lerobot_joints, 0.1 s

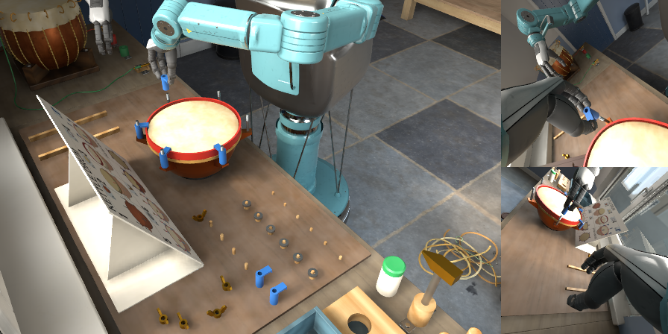R joints 69 71 -34 107 99 -80 -20, 499 -330 212, 0 0 -100, 62 79 0, 60, tips 15 9 124, 21 84 125, 4 84 125. L joints 117 15 -95 85 122 -57 -34, 496 -61 212, 0 -1 -100, 12 99 -1, 28, tips 15 -25 124, 23 -67 125, 6 -68 125. Torso joints 187. Base. Camera 1046 800 790, -52 -53 -67, -71 71 -1
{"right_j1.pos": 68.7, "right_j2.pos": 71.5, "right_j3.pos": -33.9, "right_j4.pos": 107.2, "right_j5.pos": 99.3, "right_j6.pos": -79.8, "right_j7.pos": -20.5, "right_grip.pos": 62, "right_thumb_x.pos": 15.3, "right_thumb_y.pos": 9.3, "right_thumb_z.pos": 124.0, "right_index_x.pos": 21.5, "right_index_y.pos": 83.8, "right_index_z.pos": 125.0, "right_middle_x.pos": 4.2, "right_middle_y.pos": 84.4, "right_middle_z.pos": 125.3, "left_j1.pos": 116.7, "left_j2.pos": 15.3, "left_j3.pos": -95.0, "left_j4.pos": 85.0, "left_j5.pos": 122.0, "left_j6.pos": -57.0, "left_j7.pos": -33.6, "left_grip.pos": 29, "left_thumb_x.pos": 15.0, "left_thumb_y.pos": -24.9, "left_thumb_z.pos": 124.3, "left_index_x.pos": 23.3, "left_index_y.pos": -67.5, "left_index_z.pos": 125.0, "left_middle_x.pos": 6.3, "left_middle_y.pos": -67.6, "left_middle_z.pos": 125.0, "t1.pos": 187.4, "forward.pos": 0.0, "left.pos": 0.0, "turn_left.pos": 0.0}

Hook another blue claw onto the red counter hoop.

{"right_j1.pos": 68.7, "right_j2.pos": 71.5, "right_j3.pos": -33.9, "right_j4.pos": 107.2, "right_j5.pos": 99.3, "right_j6.pos": -79.7, "right_j7.pos": -20.5, "right_grip.pos": 62, "right_thumb_x.pos": 15.4, "right_thumb_y.pos": 9.0, "right_thumb_z.pos": 124.0, "right_index_x.pos": 21.3, "right_index_y.pos": 83.0, "right_index_z.pos": 125.4, "right_middle_x.pos": 4.2, "right_middle_y.pos": 84.6, "right_middle_z.pos": 125.4, "left_j1.pos": 116.7, "left_j2.pos": 16.0, "left_j3.pos": -95.3, "left_j4.pos": 86.1, "left_j5.pos": 121.4, "left_j6.pos": -56.0, "left_j7.pos": -33.0, "left_grip.pos": 14, "left_thumb_x.pos": 15.3, "left_thumb_y.pos": -30.9, "left_thumb_z.pos": 122.7, "left_index_x.pos": 22.9, "left_index_y.pos": -64.5, "left_index_z.pos": 124.4, "left_middle_x.pos": 6.3, "left_middle_y.pos": -63.7, "left_middle_z.pos": 124.2, "t1.pos": 187.5, "forward.pos": 0.0, "left.pos": -0.1, "turn_left.pos": 0.0}
